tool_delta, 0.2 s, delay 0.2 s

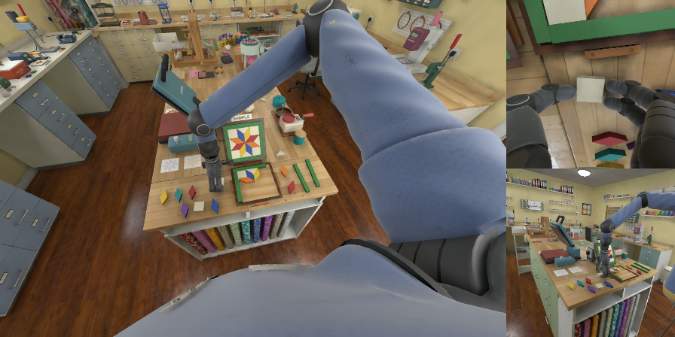R -169 707 453, 0 100 1, 4 1 -100, 45, tips 0 -35 159, 15 33 160, -15 33 160. Base. Head -12 52. Camera 719, 0 80 60, 100 0 0

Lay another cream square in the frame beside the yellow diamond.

R500500499500500500494t500502500i500496500m500496500 B500500500
